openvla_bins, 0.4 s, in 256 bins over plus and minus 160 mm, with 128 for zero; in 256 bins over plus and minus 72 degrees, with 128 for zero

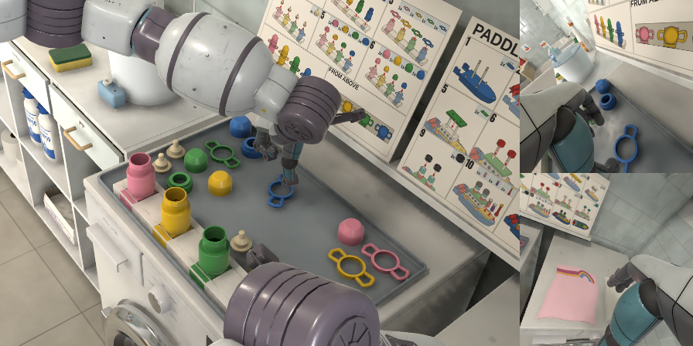R 122 246 654, -6 75 66, 96 -13 23, 119, tips 21 -14 152, 30 130 154, 6 130 154. L 31 -9 1287, -6 75 66, 45 61 -66, 38, tips 22 -17 144, 23 -97 143, 8 -54 93. Camera 912, 6 -75 -66

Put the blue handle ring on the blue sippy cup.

128 128 128 128 128 128 255 128 128 128 128 128 128 128 128 128 131 142 141 127 126 126 80 129 128 126 128 127 128 128 128 128
